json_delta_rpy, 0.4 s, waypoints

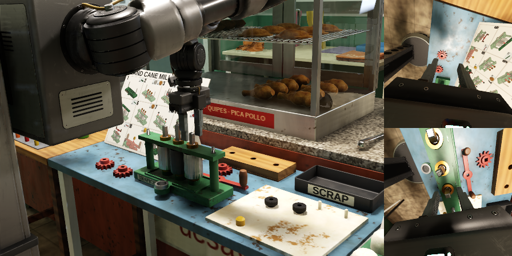R 415 -98 175, 0 0 -100, 100 -3 0, 42. L 408 337 241, -1 0 -100, 100 -3 -1, 48. Base. Camera -442 -908 557, 69 65 -30, 67 -74 -5

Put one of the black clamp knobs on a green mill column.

{"right": {"position": {"x": 12.6, "y": -66.9, "z": 16.6}, "rotation": {"roll": -0.1, "pitch": 0.0, "yaw": 0.0}, "grip": 0.46}, "left": {"position": {"x": -0.3, "y": 0.0, "z": 0.1}}, "base": {"forward": 0.2, "left": 0.0, "turn_left": 0.0}}
